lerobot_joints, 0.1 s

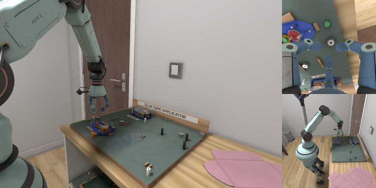R joints -33 38 97 -5 41 -4, 429 287 64, -2 -1 -100, 77 64 -2, 34, tips 0 -26 132, 22 12 132, -21 13 133. Torso joints 303. Base. Camera 15 -418 357, 72 66 -23, 68 -73 4
{"j1.pos": -32.9, "j2.pos": 38.4, "j3.pos": 97.2, "j4.pos": -4.6, "j5.pos": 40.7, "j6.pos": -3.6, "grip.pos": 24, "thumb_x.pos": 0.0, "thumb_y.pos": -25.5, "thumb_z.pos": 132.5, "index_x.pos": 21.9, "index_y.pos": 12.3, "index_z.pos": 132.3, "middle_x.pos": -21.4, "middle_y.pos": 12.7, "middle_z.pos": 132.5, "t1.pos": 303.3, "forward.pos": 0.0, "left.pos": 0.0, "turn_left.pos": 0.0}

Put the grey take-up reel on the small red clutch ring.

{"j1.pos": -32.9, "j2.pos": 40.3, "j3.pos": 96.9, "j4.pos": -4.6, "j5.pos": 38.3, "j6.pos": -13.0, "grip.pos": 24, "thumb_x.pos": 0.0, "thumb_y.pos": -26.1, "thumb_z.pos": 132.4, "index_x.pos": 22.0, "index_y.pos": 12.3, "index_z.pos": 132.3, "middle_x.pos": -21.5, "middle_y.pos": 12.8, "middle_z.pos": 132.5, "t1.pos": 303.3, "forward.pos": -0.1, "left.pos": 0.0, "turn_left.pos": 0.0}
